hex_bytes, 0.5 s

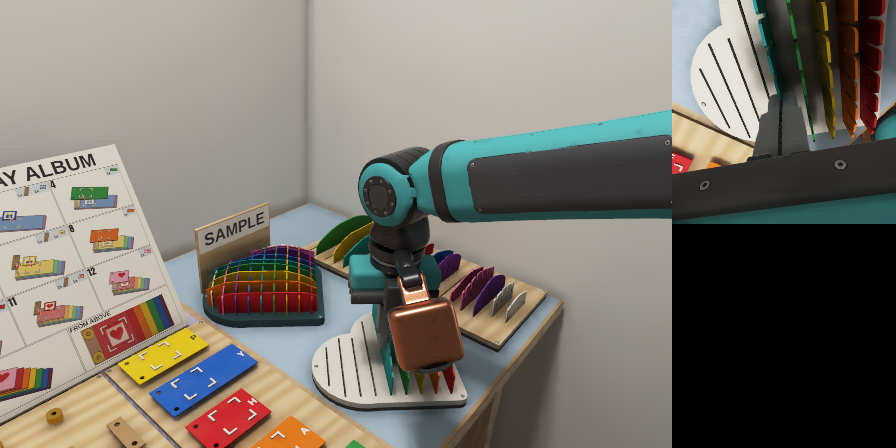R 83 436 546, -1 100 1, 100 1 7, 1. Base. Camera 482, 1 44 90, 100 -3 0

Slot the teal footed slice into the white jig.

8018008007FF7F2800E4B800800800
